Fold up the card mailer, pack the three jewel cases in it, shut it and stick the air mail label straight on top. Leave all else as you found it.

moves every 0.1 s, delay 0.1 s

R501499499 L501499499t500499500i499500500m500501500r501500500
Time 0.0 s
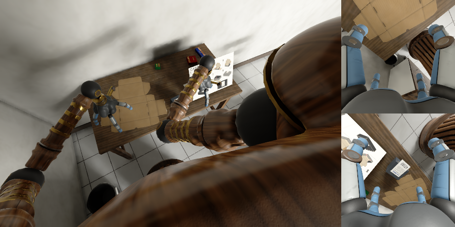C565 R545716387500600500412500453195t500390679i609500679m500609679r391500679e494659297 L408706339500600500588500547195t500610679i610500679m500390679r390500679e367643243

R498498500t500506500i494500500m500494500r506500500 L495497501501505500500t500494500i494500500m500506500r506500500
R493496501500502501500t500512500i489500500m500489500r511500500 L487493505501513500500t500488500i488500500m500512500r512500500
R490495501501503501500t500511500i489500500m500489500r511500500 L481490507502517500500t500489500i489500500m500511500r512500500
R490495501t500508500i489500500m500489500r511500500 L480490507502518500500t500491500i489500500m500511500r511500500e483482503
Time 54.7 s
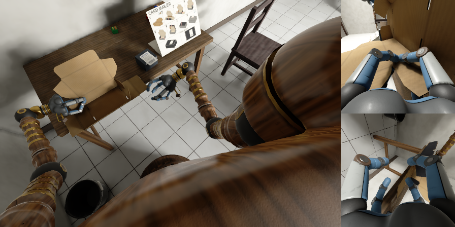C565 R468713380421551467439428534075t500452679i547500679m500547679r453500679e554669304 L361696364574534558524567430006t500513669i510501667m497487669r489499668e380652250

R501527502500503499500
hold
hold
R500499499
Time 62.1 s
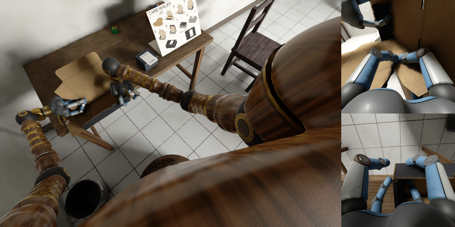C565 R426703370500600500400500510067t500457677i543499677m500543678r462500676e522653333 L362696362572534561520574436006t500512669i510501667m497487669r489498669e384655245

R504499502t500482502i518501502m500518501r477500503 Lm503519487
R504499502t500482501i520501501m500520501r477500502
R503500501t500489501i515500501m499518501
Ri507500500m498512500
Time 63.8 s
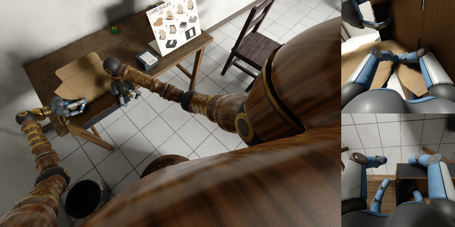C565 R427703371499600501400499510094t500446678i551500678m501561678r449500678e523653333 L362696362572534561520574436006t500512669i510501667m497487669r489498669e384655245

hold
Rt500505499i492500499m499490499r508500499
Rt500500501i502500501m499502500r498500501
Rt500502500i496500500m499494499r503500500
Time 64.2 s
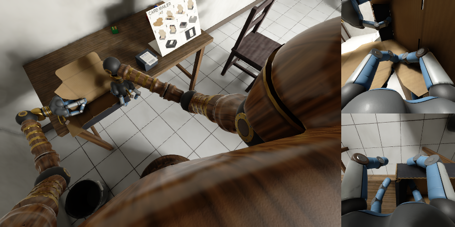C565 R427703371499600501400499510085t500451678i545500677m501556678r455500677e523653333 L362696362572534561520574436006t500512669i510501667m497487669r489498669e384655245

Ri497500499
Rt500504499i494500499m499492499r506500499
R500500500i495500499m499492499r505500499
Rt500504500i494500499m499491499r505500499
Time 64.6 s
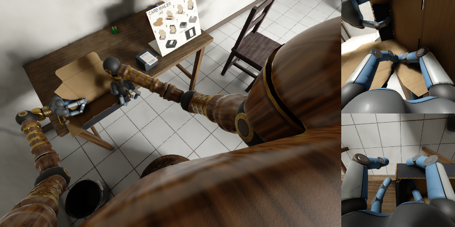C565 R427703370500600501400499510081t500453677i544500677m501553678r457500677e523653333 L362696362572534561520574436006t500512669i510501667m497487669r489498669e384655245

R501499500t500505499i492501498m500491498r506500498
Rt500505499i491501498m500490498r506500499
Rt500506499i490501497m499490498r507500498
Rt500505499i490501497m499489498r507500499
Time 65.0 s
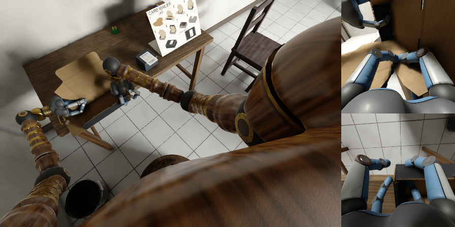C565 R427703370500600501400499510069t500459676i539499677m501548677r464500676e523653333 L362696362572534561520574436006t500512669i510501667m497487669r489498669e384655245

Rt500506499i489501497m500487497r507500498
Rt500494503i507501503m501497502r489500504
Rt500493503i506501503m500503502r491500504
Rt500495502i509502503m499501502r490500504
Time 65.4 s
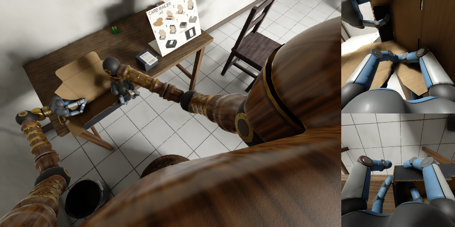C565 R427703370500600501400499510062t500460678i537499678m501542678r464500676e523653333 L362696362572534561520574436006t500513669i509501667m497487669r489498669e384655245

Rt500502501i501501501m499501501r498500502
Rt500504499i493500498m499492498r505500499
Rt500504498i491500497m499491497r507500497
hold
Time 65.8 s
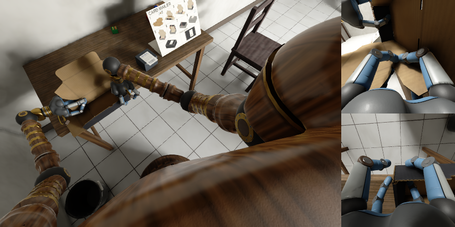C565 R427703370499600501400499510063t500460678i538500678m501543679r462500678e523653333 L362696362572534561520574436006t500513669i509501667m497487669r489498669e384655245

Rt500499501i504500501m499498500r497500501
Ri506500502m498500501
Ri506500502m498500502r495500502
Ri502500501
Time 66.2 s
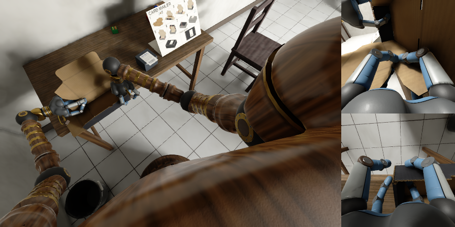C565 R427703370500600501400499510060t500460678i540500679m501540678r462500678e522653333 L362696362572534561520574436006t500513669i509501667m497487669r489498669e384655245

hold
R501500500499499500500i498500499m499498499
R501500500499494500500t500503499i494500498m499493498r505500499
R501499500500488500500t500508497i488500495m499487495r512500496
R502500500501486500500t500516493i477500490m500475489r523500490
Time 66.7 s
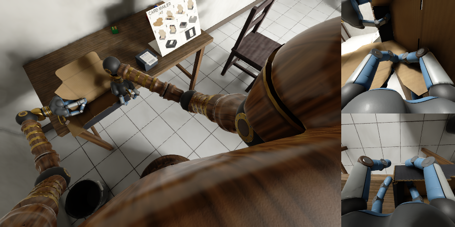C565 R427703370499600500400499506059t500461678i539500678m500539679r461500678e523653334 L362696362572534561520574436006t500513669i509501667m497487669r489498669e384655245

R502500500500485500500t500515493i478500490m500476488r522500489
R501500500500484500500t500518491i473500485m499471483r527501484
R501500500500484500500t500510495i477501487m498477486r524503486e502493510
R501500500500485500500t500511494i476501485m497473483r527506483
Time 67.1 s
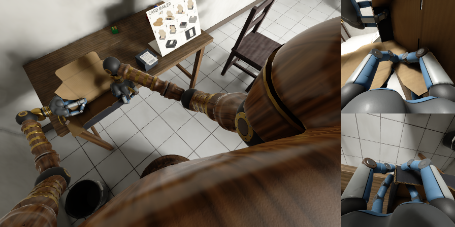C565 R427703370499600500402499482027t500478671i524499673m503524673r474494673e524652335 L362696362572534561520574436006t500513669i509501667m497487669r489498669e384655245

R501501500500486500500m498476485r523510487
R500501500500491499500i481501488m497479487r519513489
R499500499500496499500t500506496i483500489m498482489r516515491
Ri482498489m500486491
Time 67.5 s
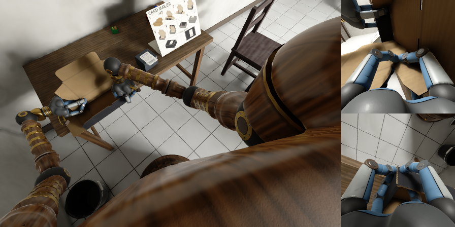C565 R427703371500600500407500463013t500483669i518500670m501515669r483490669e525650338 L362696362572534561520574436006t500513669i509501667m497487669r489498669e383655245

Rt500511496i477497487m501482490r521515489
Ri477496487m501483490
R498500499t500510495i477496486r521516488
Rt500509494i477497485
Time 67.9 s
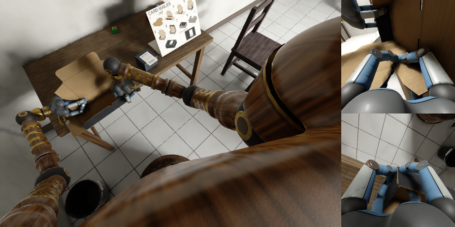C565 R428703371501600500407500462007t500485670i517499671m501511669r484491670e525650338 L362696362572534561520574436006t500513669i509501667m497487669r489498669e383655245

Rt500512493i474497483m500484491r523515486 Lt500494495
hold
Rr523516486
Rt500512492i473497482m501485489
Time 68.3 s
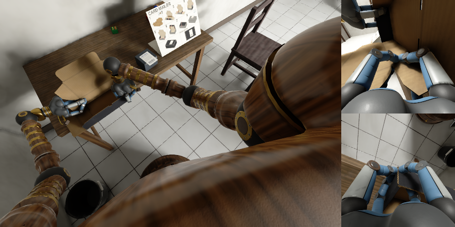C565 R428703371501600500407501463005t500486670i517498671m501510669r485492671e525650338 L362696362572534561520574436006t500513669i509501667m497487669r489498669e383655245

hold
Ri473496481m501485489
R497501498500499501500m501485490r523517485
Rt500513491
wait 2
Rr522518484
Li486499490
hold
Rm502485490
hold
Ri473498480
hold
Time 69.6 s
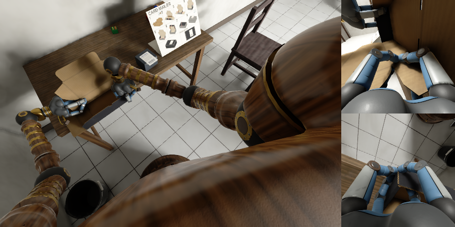C565 R428703371500600500407500462004t500486670i516496671m502510670r485492671e525650338 L362696362572534561520574436006t500513668i509501667m497487669r489498669e383655245

hold
R498500499r522519485
R499499500t500510493i479498486m501489493r518511488
R500498501500501500500t500503498i492499496m500496498r506504497
R501499501500503500500t500499500i501500500m500499500r500499500
R502499501t500498500i501500500m500500499r499500500
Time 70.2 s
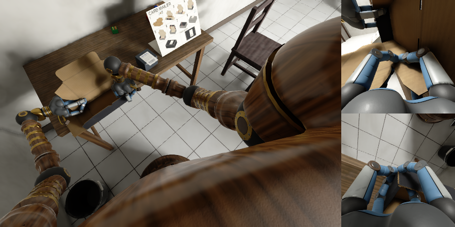C565 R428703372500600500407500464006t500486671i516496672m502512671r485492671e525650338 L362696362572534561520574436006t500513668i509501667m497487669r489498669e383655245

Rt500498500i502500500m500501500r498500500
R501500500t500498500i502500500m500501499r498500500
Rt500492502i507501501m499508501r492502502
Rt500487505i515503504m498519505r485504505
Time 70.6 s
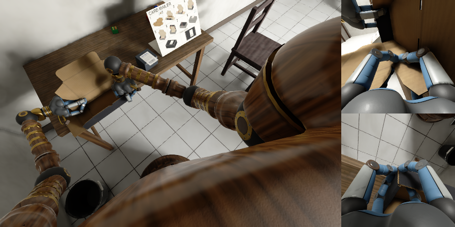C565 R428703372500600500406500465012t500483671i519496672m502514671r482492672e526650338 L362696362572534561520574436006t500513668i509501667m497487669r489498669e384655245

Rt500486506i519504506m498522507r485506506
Rt500489505i512503505m499515506r488505505
R502499500t500493503r493504502
Rt500496502m500502501r496502501
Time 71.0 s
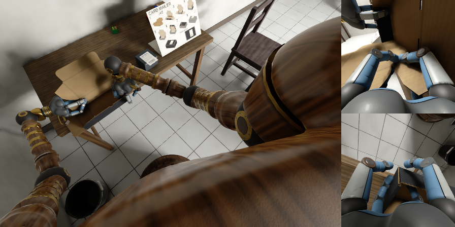C565 R429703372500600500406500465048t500467677i537500678m500535678r466498678e526650338 L362696362572534561520574436006t500513668i509501667m497487669r489498669e384655245

R501500499t500497501m500501501 Lt500494496
hold
hold
R501494499500508500500t500501500i498500500m500498500r501501500
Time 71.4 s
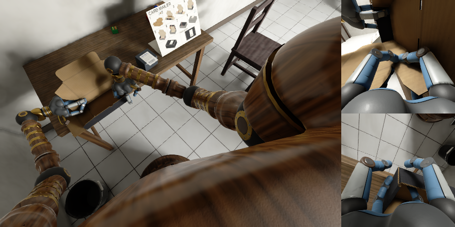C565 R429703372500600500406500465053t500463679i537500679m500536679r464499678e526650338 L362696362572534561520574436006t500513669i509501667m497487669r489498669e384655245

R501488497500515500500t500506498i493500497m500492497r507501498
R501486496500517500500t500501500i498500500m500498499r501501500
R500486496500517500500t500505498i493500497m500492497r507500497
R500486496500517500500t500498501i502500501m500503501r498500501
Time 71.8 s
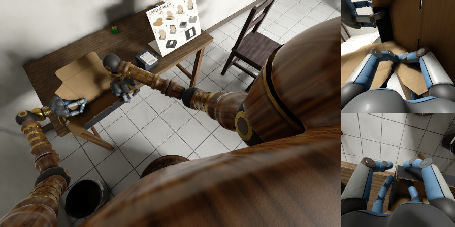C565 R429698370500600500401500486046t500466678i533500678m500532677r467500678e525651337 L362696362572534561520574436006t500513669i509501667m497487669r489498669e384655245

R501485496500516500500i502500501
R501480497500512500500m500505502r496500502
R500475499500508500500
R497475507500504500500
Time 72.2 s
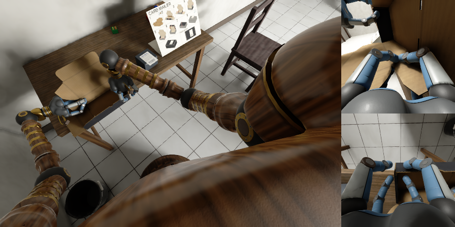C565 R428690369500600500400500508049t500465679i534500678m500534678r466500678e523652335 L362696362572534561520574436006t500513669i509501667m497487669r489498669e384655245

R495481515
R492489525
R489496530
R489500530e489481518
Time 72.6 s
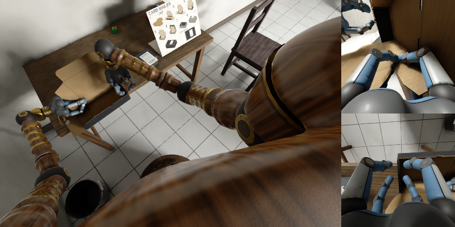C565 R425683377500600500400500510050t500465679i534500678m500535679r465500679e518646341 L362696362572534561520574436006t500513669i509501667m497487669r489498669e384655245

R491503524e492485514
R495506513
R499508504
R501510500
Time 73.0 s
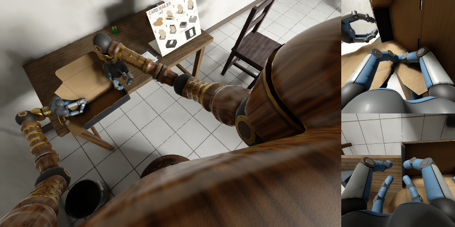C565 R421685386500600500400500510050t500465679i534500678m500535679r465500679e514640346 L362696362572534561520574436006t500513669i509501667m497487669r489498669e384655245

R502510499
Ri501501501
R503509500
Ri502501502
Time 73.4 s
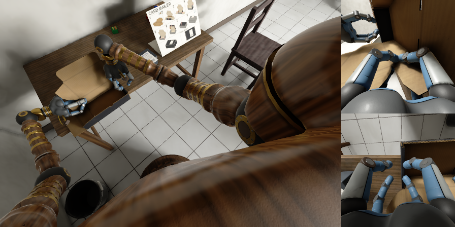C565 R421686386499600500400499510049t500465679i533499677m500534678r465500679e515641346 L362696363572534561520574436006t500513669i510501667m497487669r489498669e384655246

Rm501502502
Ri503501502
Ri503501502 L504507500
R502509500i503501503e499497498 L504508500e498493504
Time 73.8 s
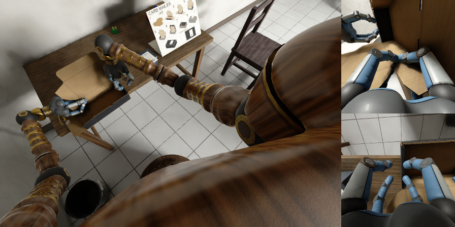C565 R421686386499600500400499510049t500465679i534499678m500534678r465500679e515641346 L362696363572534561520574436006t500513669i510501667m497487669r489498669e383655246

Rm500502502e500493497 Le498487505
Ri503502503m500503503e500491496 Le497482507
Ri504502503e500490495 Le497480507
Re500489494 Le497478508
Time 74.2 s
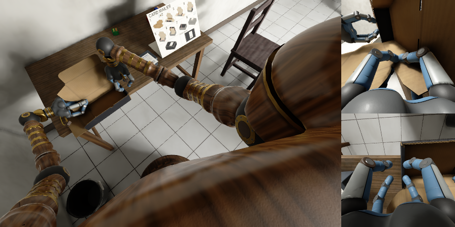C565 R421690387499600499400499509049t500465679i534499678m500534678r465500679e515642346 L362700363572533561520574436006t500513669i510501667m497487669r489498668e383655247

Re500489494 L504507500e497478508
Rm500504502e500490495 Le497480508
Rm500505502e500493496 Le497485507
R503509500i505503503 L504506500
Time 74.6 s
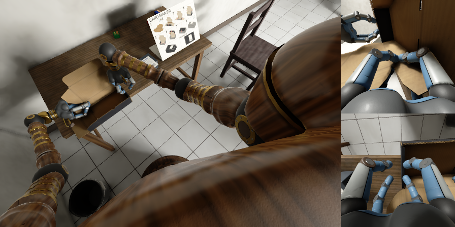C565 R421697387499600499400499509049t500465679i534499679m500534679r465500679e515644344 L362707363572533561520574436006t500513669i510501667m497487669r489498668e382654249

hold
L504507500
hold
Rm499505502
hold
R501506501 Lt500496498i491499494m502512493r510501493
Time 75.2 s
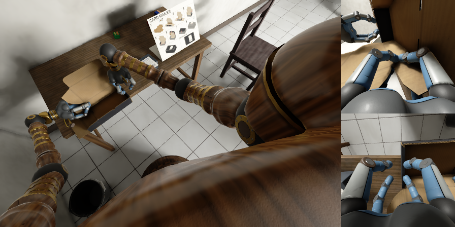C565 R421698387499600499400499509050t500465679i534500679m501535679r465500679e515643344 L362708363572534561520574436006t500513669i510501667m497487669r489498668e381653249

R499497505501498499500i506502502 Lt500499500i498500499m500502499r502500499
R492490503501496499500i505501502 Lt500501500i501500500m500499500r499500500
R479489489i501500500m499500500 Lt500502500i501501500m500499500r499500500
R470492474501499500500i497498498m500497498 L503499499499500499500t500502500i502501500m500499500r499500500
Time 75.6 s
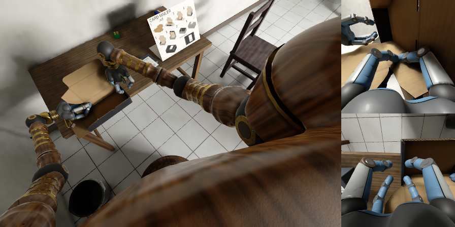C565 R418695386500600499400500506054t500465679i539502681m500539681r465500679e514641344 L363709362572534561520573435009t500514669i511500668m497485670r487498669e382653248

R467497468501499500500i496498498 L503497499498498498500t500503500i503500500m500498500r498500500
R472507472t500496500i501499499m501501499r496500500 L502495500498497497500t500513504i514500505m501488504r487500504
R484522482 L501494500497497497500t500526507i525499508m502478506r477501506
R494534492 L501494501497497497500t500529507i531499509m502472507r470501507
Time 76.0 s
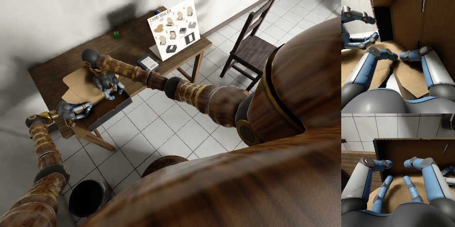C565 R405697374501600500400501505054t500463679i537500679m500537679r464500679e504639342 L363708362571534562524571433025t500523672i519501670m498478672r480499672e384654247

R500539498m500501500e498502493 L501494501497497497500t500522505i526499506m502476505r475501505
R502535500t500499500i501500500m500502500r498500500 L501495500497497498500i517500503m501484503r483501503
R502523500 L501497500t500505502i509500502
R501514499 Lm500496501
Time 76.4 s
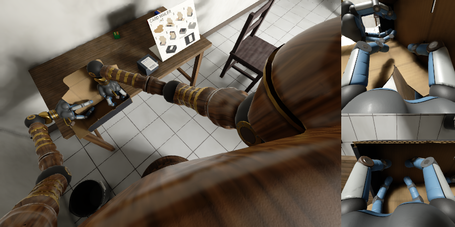C565 R404713373501600500400501505059t500461679i539500679m500539679r461500679e502641338 L363707363570534563529566431079t500550678i548500678m500451678r451500678e385655246

R501510499 Li502500501r498500501
R502510499 Lt500501500
R503510500 Li501500500
R503513500
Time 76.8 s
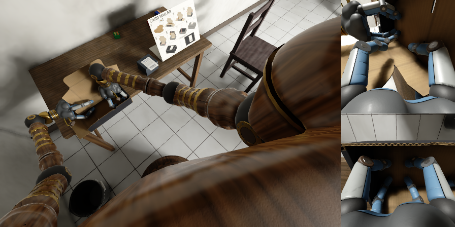C565 R403717373500600500400500505060t500461679i539500679m500540679r460500678e502642338 L363707363570534563529567431083t500551679i551500679m500449679r448500679e385655246

Ri501500500
Rt500499501r500500501
R503513500
Rt500501500i499501500m500499500r501500500
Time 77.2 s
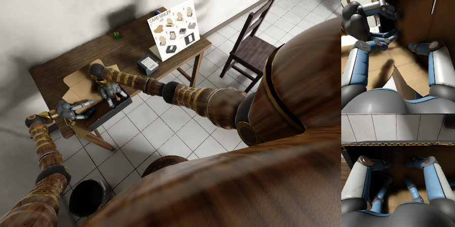C565 R403717374500600500400500505060t500460678i540499678m500540678r460500678e501642338 L363707363570534563530567431083t500552679i552500679m500449679r448500679e384655247

Rt500504499i494501499m500494499r505500499
Rt500507498i489501497m500490497r510500497 L501499499
Ri489501496m500489496r511500496 L496499490497500503500
Ri493500498m500493498r507500498 L489499478493500508500
Rt500503500i499500500m500499500r501500500 L486499471491500510500
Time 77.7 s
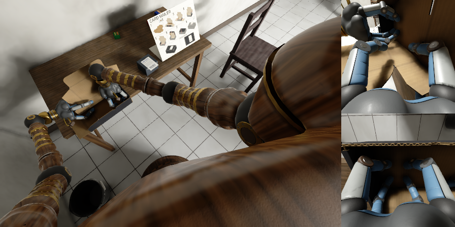C565 R403717374502600500400502506049t500463677i531500676m500532675r468500676e500641338 L362707362569537562528566430083t500552679i552500679m500449679r448500679e384656246

Rt500501501i504500502m500503502r496500502 L486499471491500510500
Rt500500501i505500502m500505503r495500502 L486499472490500510500
Rt500499501i506500502m500506503r494500502 L485500474489501511500
Ri506500502m500507503r494500502 L485502480488501512500
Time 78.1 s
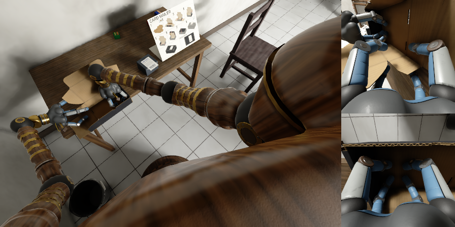C565 R404717374503600500400503506046t500464677i530500675m500530675r469500675e500641338 L355707349561555556519559422083t500552679i552500679m500449679r448500679e387659237

Rt500498501i506500502r494500502 L484504487488501513500
Rt500498502i506500503m500508503 L486505490488501514500
L491506490488500513500
Ri505500502m500506502 L503505488492500508500
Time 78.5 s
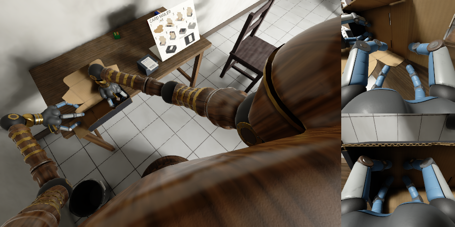C565 R404717374502600500400502506048t500463677i532500676m500531675r467500676e500641338 L347710341549575545508547412083t500552679i552500679m500449679r448500679e386659235

Rt500499501m500505502 L517503485498500502500
L525502487499500501500
L528501492496501504500
Rt500500501i504500502m500504502r498500502 L529501499493501507500t500503501m502501500
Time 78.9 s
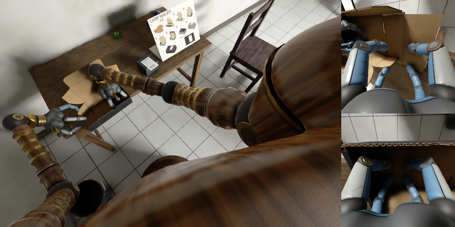C565 R404717374502600500400502506050t500463677i533500676m500532676r466500676e500641338 L352711335542581540505541409083t500550678i552500679m499447679r448500679e393664232

Ri503500501m500503502r498500501 L528501504492501508500
L525499509491500509500e505502504
L522498514491500509500t500501500
Ri503500502m500504502 L519498516492501509500t500499500m502500500
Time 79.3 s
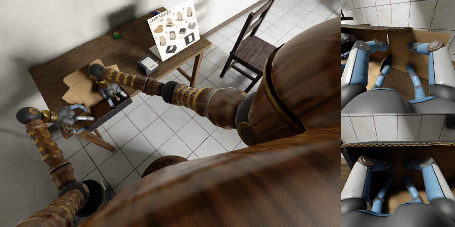C565 R403717374502600500400502506050t500463677i533500676m500532676r466500676e500641338 L362712336532590529501531405084t500552679i552500679m499449679r448500679e400666232

L518499516492501509500
L507500506
L493499492500500500500
Rt500499501r497500502 L484499484502500497500m500498500
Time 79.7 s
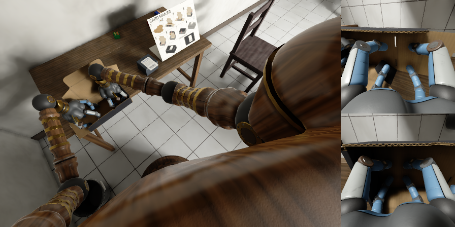C565 R403717374502600500400502506050t500463677i533500676m500532676r466500676e500641338 L368711340521596519497520402082t500552679i552500679m501450679r448500679e399665235

Ri504500502m500505502 L483500483502501497500
L482500480502500498500
L481500474m499499500
L480500467500500499500m499500500
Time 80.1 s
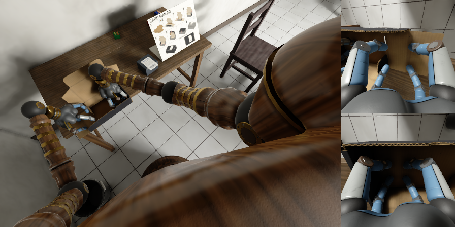C565 R403717374502600500400502506050t500463677i533500676m500533676r466500676e500641338 L361711333525594523498524403084t500551679i552500679m501448679r448500679e400666232

L481500462
L497500464
L517500470499498500500
L529500487497493499500
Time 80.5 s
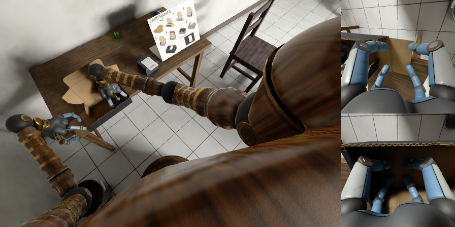C565 R404717374502600500400502506051t500463677i533500676m500533676r466500676e500641338 L354711317526594524498525403084t500551679i552500679m500448679r448500679e405669226

L531500505496489497500
L521501509497491497500
L509501505
L502500501499500500500
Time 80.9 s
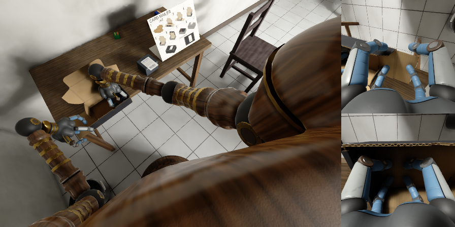C565 R403717374502600500400502506051t500463677i533500676m500533676r466500676e499641338 L365712315525594523511521403084t500551679i552500679m500448679r448500679e415672225

hold
L500499501
L495499508500499500500
L489500517500498499500
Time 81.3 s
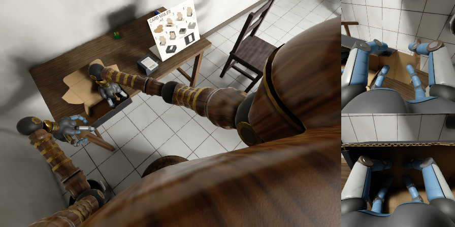C565 R403717374502600500400502506051t500463677i533500676m500533676r466500676e500641338 L365712316525594523511520403084t500551679i552500679m500448679r448500679e415672225

L488500523
L489499525500501501500e471491509
L494499526502506502500
L498499526504510503500i499498500
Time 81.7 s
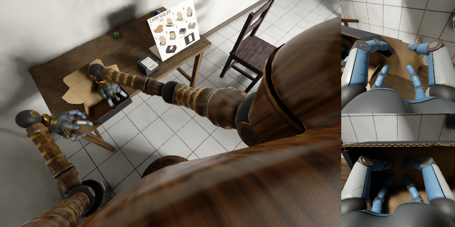C565 R403717374502600500400502506051t500463677i533500676m500533676r466500676e500641338 L360712325526594522512520403084t500551679i552501679m500448679r448500679e404668229

L505499524503509503500
L510500521501506503500
L514500518499503503500i499497500
L516500516498500503500i500497500
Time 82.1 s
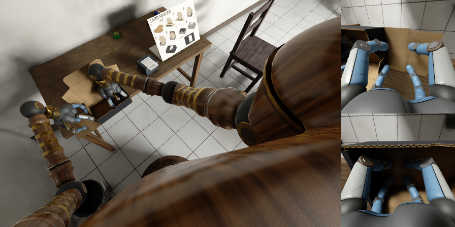C565 R403717374502600500400502506051t500463677i533500676m500533676r466500676e500641338 L361711335525594522498523403084t500551679i551501679m500448679r448500679e397665233

L516500514498499503500
L515500513499500503500i502498500
L515499512499500502500i502499500
L513499511498500502500
